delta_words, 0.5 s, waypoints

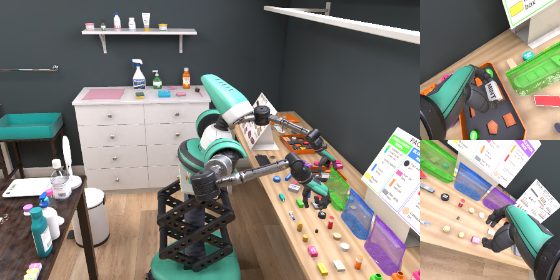R 414 752 1053, -1 100 0, 100 1 -1, 35, tips 15 21 124, 24 72 126, 6 72 126, -10 40 66, -21 40 59. L 632 882 1521, -10 98 -19, -99 -12 -12, 47, tips 15 -16 124, 24 -78 126, 7 -78 125, -10 -42 56, -22 -42 51. Base. Camera 953, 1 42 91, 100 -2 0

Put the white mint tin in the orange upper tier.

R right 0 close 1t500500500r500500500l499500500 L right 1 down 17 tipnear 1 close 15t500486498i500507499m500508498r500500500l500500500
